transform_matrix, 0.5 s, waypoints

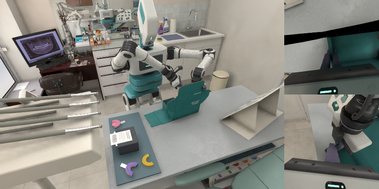R 415 169 98, 39 60 -70, 84 -55 0, 0. L 464 172 28, 0 0 -100, -6 -100 0, 9. Base. Camera 1100 -512 742, -75 33 -58, 43 90 -4
right matrix: 0.384 0.836 0.393 0.415 0.586 -0.549 0.595 0.169 0.713 0.001 -0.701 0.098; gripper: 0.000
left matrix: 0.998 -0.057 0.002 0.464 -0.057 -0.998 -0.003 0.172 0.003 0.002 -1.000 0.028; gripper: 0.009
base: 0.000 0.000 0.000

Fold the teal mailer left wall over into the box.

right matrix: 0.387 0.832 0.398 0.417 0.582 -0.555 0.595 0.170 0.715 0.001 -0.699 0.077
left matrix: 0.998 -0.057 0.002 0.464 -0.057 -0.998 -0.003 0.172 0.002 0.003 -1.000 0.013
